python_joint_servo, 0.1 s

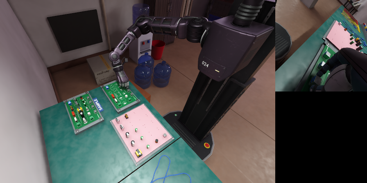R joints 74 73 -106 82 133 -58 -102, 392 -342 21, -1 0 -100, 3 100 0, 10, tips 13 23 105, 13 53 106, 6 38 53, -9 36 47, -18 35 43. Torso joints 631. Base. Camera 682 225 640, -39 -57 -73, -83 56 1
arm.servo_j([1.288, 1.270, -1.854, 1.438, 2.315, -1.016, -1.774])
arm.gripper.move(0.010)
arm.move_thumb(0.013, 0.023, 0.105)
arm.move_index(0.013, 0.053, 0.106)
arm.move_middle(0.006, 0.038, 0.053)
arm.move_ring(-0.009, 0.036, 0.047)
arm.move_little(-0.018, 0.035, 0.043)
torso.move(0.631)
base.move(0.000, 0.000, 0.000)

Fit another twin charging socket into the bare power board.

arm.servo_j([1.331, 1.279, -1.891, 1.452, 2.321, -1.018, -1.768])
arm.gripper.move(0.013)
arm.move_thumb(0.013, 0.022, 0.105)
arm.move_index(0.013, 0.057, 0.105)
arm.move_middle(0.006, 0.037, 0.059)
arm.move_ring(-0.009, 0.035, 0.051)
arm.move_little(-0.018, 0.034, 0.046)
torso.move(0.632)
